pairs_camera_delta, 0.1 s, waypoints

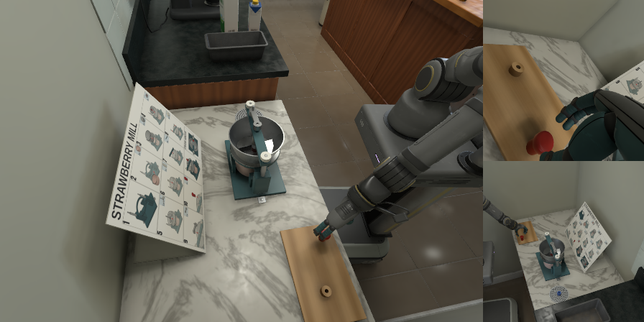R 233 184 616, -3 60 80, -91 32 -27, 40, tips 13 13 105, 20 65 105, 5 66 105. Base. Camera 666, 3 -60 -80

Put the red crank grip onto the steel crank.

position x=-2 y=+4 z=+5 rotation rx=+0.1 ry=+0.5 rz=+0.1 grip=-1 thumb thumb_x=+0 thumb_y=+0 thumb_z=+0 index index_x=+0 index_y=+0 index_z=+0 middle middle_x=+0 middle_y=+0 middle_z=+0 | base forward=+0 left=+0 turn_left=+0.0
